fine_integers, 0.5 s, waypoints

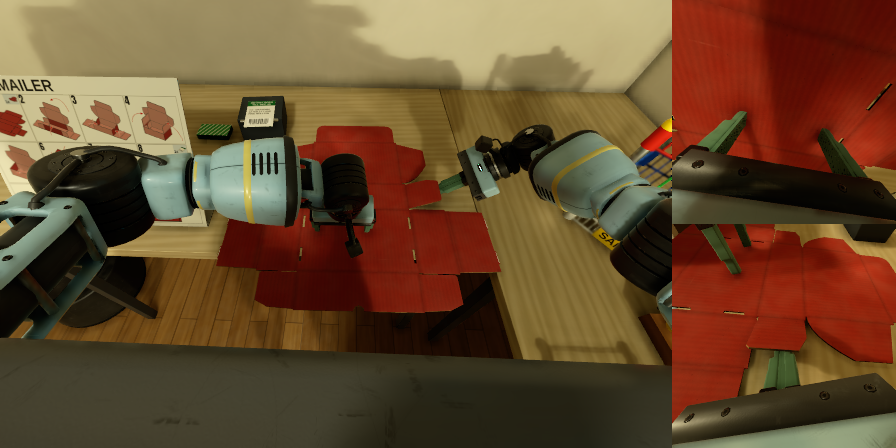R 628 -223 820, 0 76 -64, 95 21 25, 0. L 517 3 817, 28 1 -96, -2 100 0, 100. Base. Head 2 56. Camera 168 3 1334, 56 2 -82, 4 -100 0
62829,-22320,81962,-14375,-20135,-9332,0,51691,263,81697,-266,28613,37,9962,0,0,0,391,9711

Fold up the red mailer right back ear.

62300,-20529,83646,-12611,-21706,-10101,26,51598,359,80721,-263,28691,60,9974,-3,-8,2,387,9707
